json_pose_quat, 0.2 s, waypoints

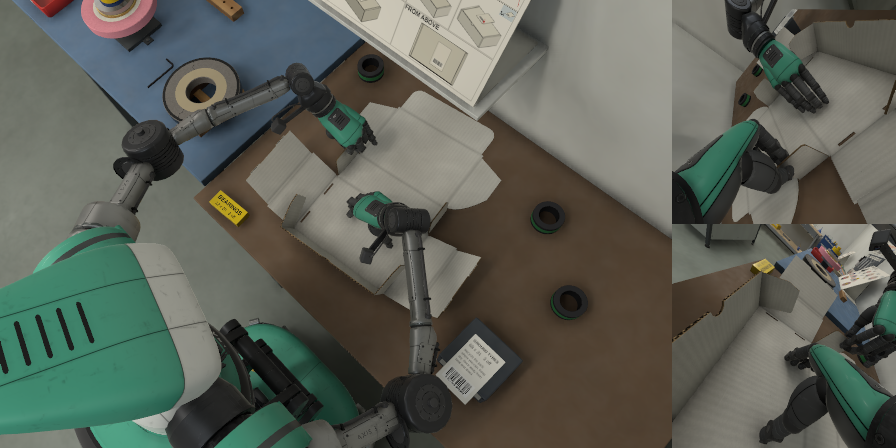R 518 28 17, 2 -1 -100, -2 100 -1, 96, tips 15 -12 123, 21 106 124, 5 105 124, -13 107 122, -28 104 102. L 615 183 69, 14 1 -99, -7 100 0, 0, tips 14 -37 124, 18 -49 125, 5 -49 125, -12 -46 121, -28 -88 110. Base. Camera 235 -327 1183, 19 33 -92, 71 -70 -11
{"right": {"position": [0.518, 0.028, 0.017], "rotation": [0.008, -0.011, 1.000, -0.003], "gripper": 0.096, "thumb": [0.015, -0.012, 0.123], "index": [0.021, 0.106, 0.124], "middle": [0.005, 0.105, 0.124], "ring": [-0.013, 0.107, 0.122], "little": [-0.028, 0.104, 0.102]}, "left": {"position": [0.615, 0.183, 0.069], "rotation": [0.073, -0.036, 0.997, 0.002], "gripper": 0.000, "thumb": [0.014, -0.037, 0.124], "index": [0.018, -0.049, 0.125], "middle": [0.005, -0.049, 0.125], "ring": [-0.012, -0.046, 0.121], "little": [-0.028, -0.088, 0.110]}, "base": [0.000, 0.000, 0.000]}

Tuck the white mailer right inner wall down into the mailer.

{"right": {"position": [0.517, 0.027, 0.000], "rotation": [0.005, -0.010, 1.000, -0.011], "middle": [0.004, 0.106, 0.125]}, "left": {"position": [0.616, 0.184, 0.067], "rotation": [0.072, -0.035, 0.997, 0.002], "gripper": 0.001, "thumb": [0.017, -0.056, 0.117], "index": [0.019, -0.037, 0.120], "middle": [0.005, -0.043, 0.122], "little": [-0.028, -0.089, 0.110]}, "base": [0.000, 0.000, -0.001]}
